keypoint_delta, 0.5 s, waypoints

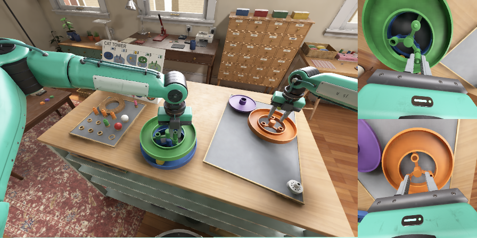R 460 489 492, -1 100 1, 90 2 -44, 42. L -14 441 353, -1 100 0, 100 1 0, 17. Base. Camera 560, 0 71 70, 100 0 0

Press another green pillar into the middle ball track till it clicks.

R500499499 L499524499484499501518500501 B500500500
